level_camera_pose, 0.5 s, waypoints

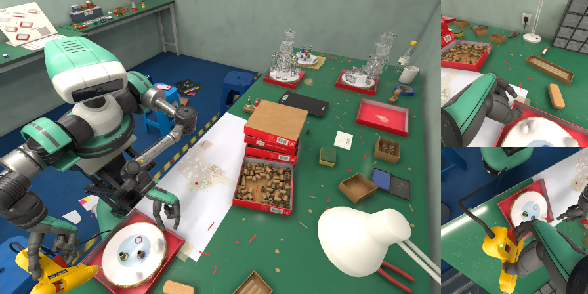R -422 591 201, 5 67 -74, 25 71 66, 61, tips 15 10 124, 23 89 125, 6 83 125, -10 43 56, -22 42 50. L -182 707 360, 7 77 -63, -99 -3 -15, 12, tips 15 -28 125, 15 -66 126, 7 -43 74, -10 -40 66, -21 -39 60. Base. Camera 809, -1 70 72, 100 2 0
R395648300505567426525571566061t500500500i500500500m500500500r500500500l500500500 L455677340507577437401497485012t500500500i500500500m500500500r500500500l500500500 B500500500

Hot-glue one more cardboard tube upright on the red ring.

R395647300505567426525571566046t501514499i499486499m500495499 L495677365531577444413499451012
